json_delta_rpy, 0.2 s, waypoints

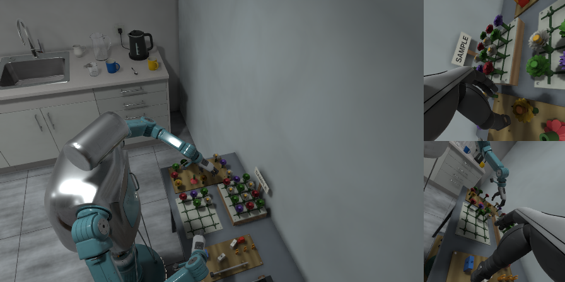R 412 -185 193, 5 25 -97, 19 95 26, 96, tips 15 -12 123, 21 106 124, 4 106 125. L 504 305 107, 13 28 -95, -91 42 0, 55, tips 15 -12 124, 21 -82 126, 4 -82 125. Base. Camera 343 -749 1424, 11 70 -70, 99 -9 6

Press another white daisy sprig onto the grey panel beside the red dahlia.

{"right": {"position": {"x": 0.3, "y": -0.2, "z": -0.1}, "rotation": {"roll": 0.3, "pitch": 0.3, "yaw": -0.8}, "thumb": {"thumb_x": -0.1, "thumb_y": 0.0, "thumb_z": 0.0}, "index": {"index_x": 0.0, "index_y": -0.1, "index_z": 0.0}}, "left": {"position": {"x": 20.1, "y": 49.1, "z": -0.1}, "rotation": {"roll": 0.5, "pitch": 0.0, "yaw": 5.8}, "grip": 0.58, "thumb": {"thumb_x": 0.1, "thumb_y": -0.1, "thumb_z": 0.0}, "index": {"index_x": 0.0, "index_y": -0.2, "index_z": 0.0}, "middle": {"middle_x": -0.5, "middle_y": 0.4, "middle_z": -0.1}}, "base": {"forward": 0.1, "left": -0.2, "turn_left": 0.0}}
